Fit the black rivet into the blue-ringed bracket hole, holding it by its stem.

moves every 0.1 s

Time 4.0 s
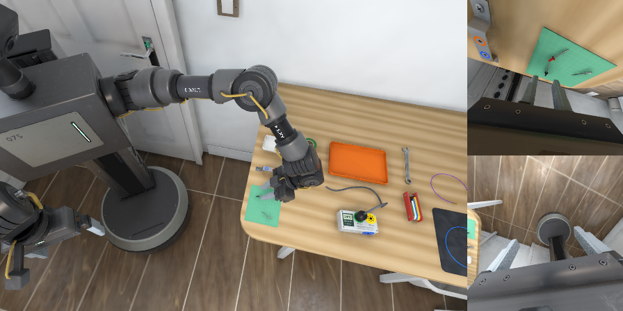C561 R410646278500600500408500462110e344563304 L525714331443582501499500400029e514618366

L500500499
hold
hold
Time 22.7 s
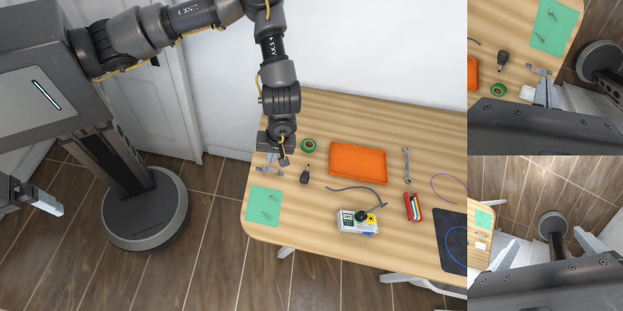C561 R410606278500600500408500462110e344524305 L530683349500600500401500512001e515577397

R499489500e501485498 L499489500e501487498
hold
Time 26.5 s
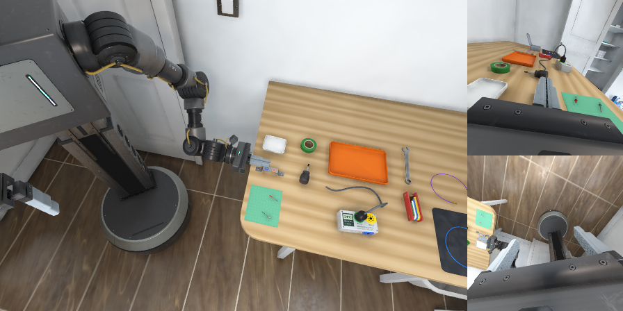C561 R410603277500600500408500462110e344521305 L533708358596500474474500404001e461678428

L500512500e487508496
hold
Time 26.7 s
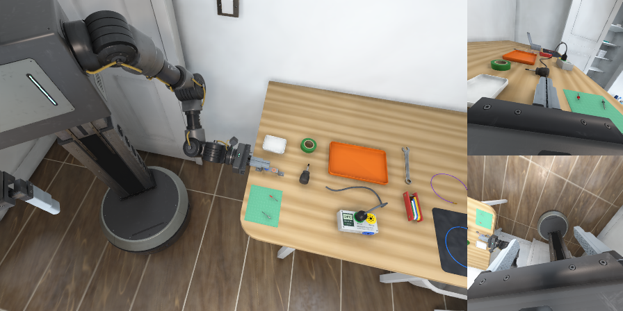C561 R410603278500600500408500462110e344520305 L533710358596500474474501404001e458680427

hold
hold
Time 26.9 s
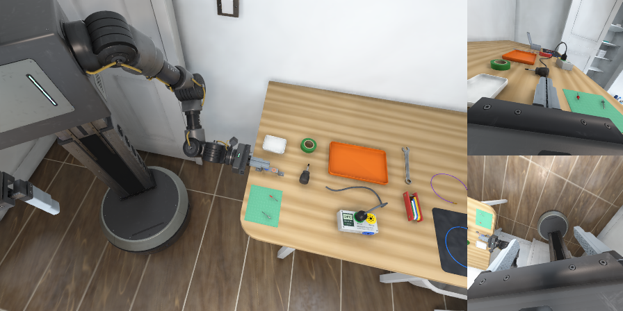C561 R410603278500600500408500462110e344521305 L533710358596500474474500404001e458680427

hold
hold
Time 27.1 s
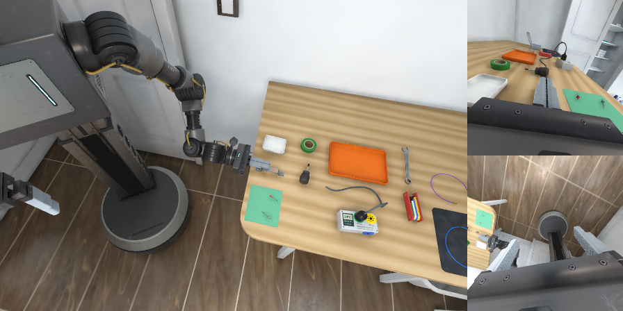C561 R410603278500600500408500462110e344521305 L533710357596500474474501404001e458680427

hold
L499502500
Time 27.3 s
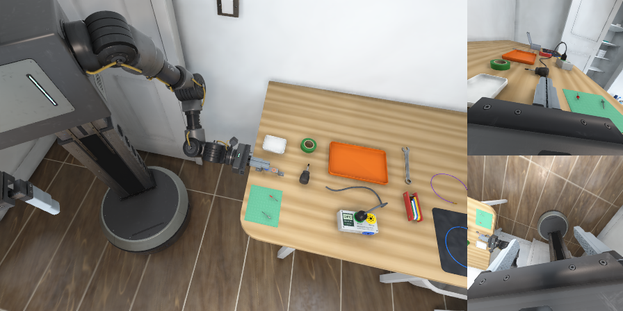C561 R410603278500600500408500462110e344521305 L533710358596500473473500404001e458680427

L498504501e493503500
L498505501e490504500
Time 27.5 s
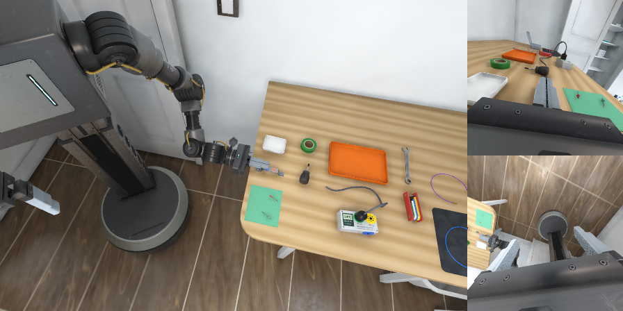C561 R410603278500600500408500462110e344521305 L533711358596500473473500404001e457680427

L499504501e490504500
L500503500e493503499
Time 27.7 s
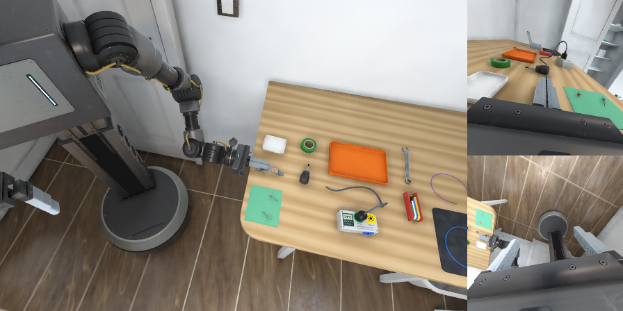C561 R410603278500600500408500462110e344521305 L533712358596500473473500404001e455681427

L500503500
L500504500
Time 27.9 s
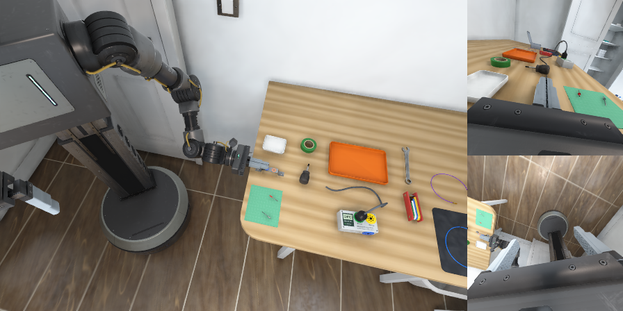C561 R410603278500600500408500462110e344521305 L533712358596500473473500404001e454682427

L499505500
L499506500
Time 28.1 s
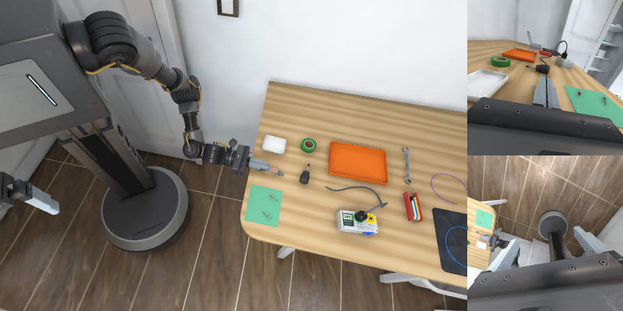C561 R410603278500600500408500462110e344521305 L533713358596499474474500404001e454682426

L499507500
L499507500
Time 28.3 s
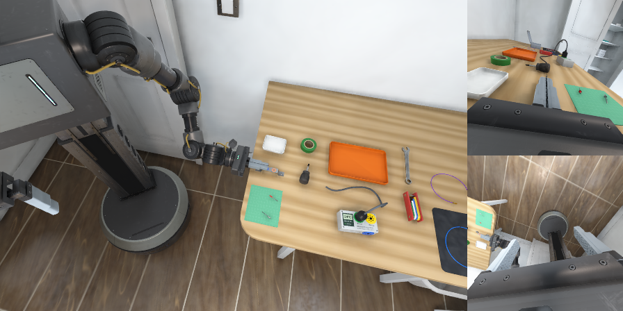C561 R410603278500600500408500462110e344521305 L532714358596500473473501404001e453682426

L501496500500500500509
hold
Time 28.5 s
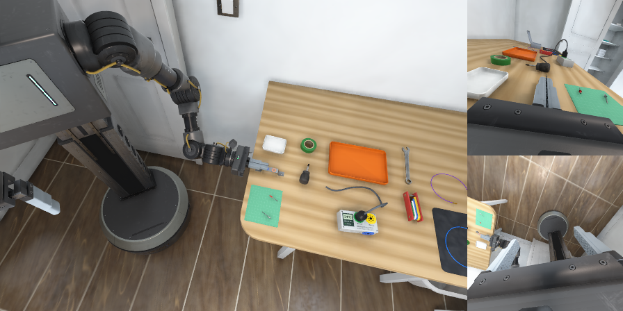C561 R410603278500600500408500462110e344521305 L533714358596500473473500404001e453682426

hold
L500500500500500500509
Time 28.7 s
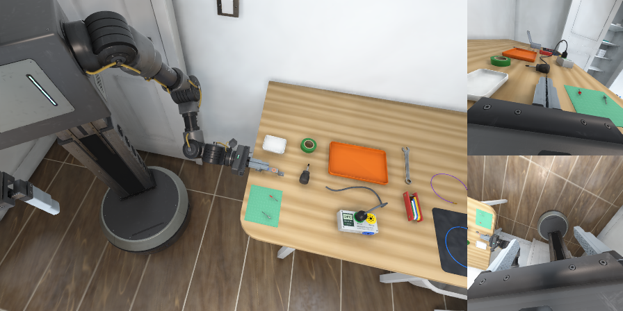C561 R410603278500600500408500462110e344521305 L533713358596500473473500404002e454682426

L500500500500500500509
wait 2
L500501499500500500509
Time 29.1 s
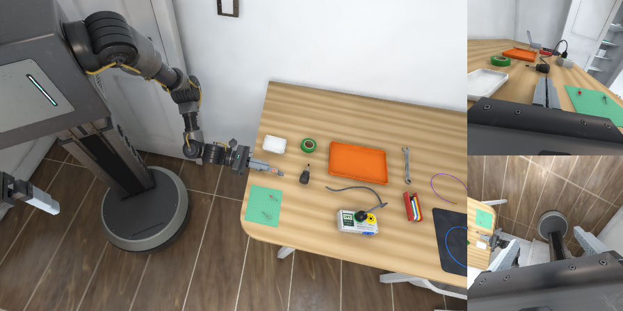C561 R410603278500600500408500462110e344521305 L533713358596500473473500404002e454682426

hold
L499502499
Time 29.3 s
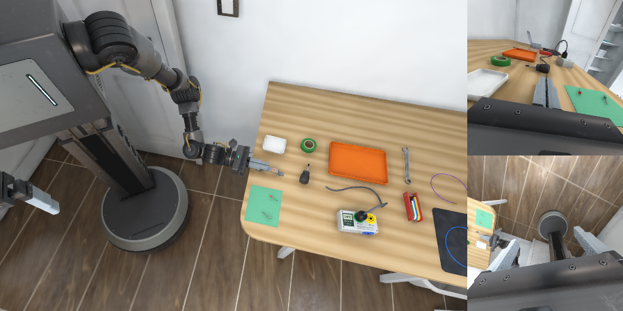C561 R410603278500600500408500462110e344521305 L533713358596500474474500404002e454682426

L499503499
L499504499
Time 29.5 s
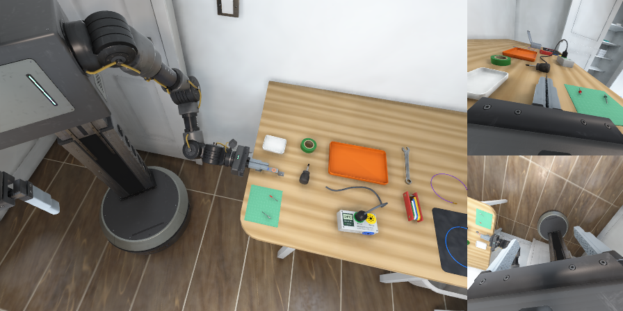C561 R410603278500600500408500462110e344521305 L533714358596500474474501404002e453682426

L500502499500500500509
hold
